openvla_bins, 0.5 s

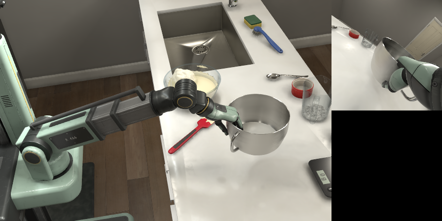R 209 71 1398, 21 76 62, 98 -21 -8, 0, tips 17 42 124, 20 56 124, 4 57 123, -12 60 120. Camera 1150, -9 -76 -64

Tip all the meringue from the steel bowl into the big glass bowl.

111 75 142 99 77 95 0 127 128 129 128 128 128 128 128 128 128 127 128
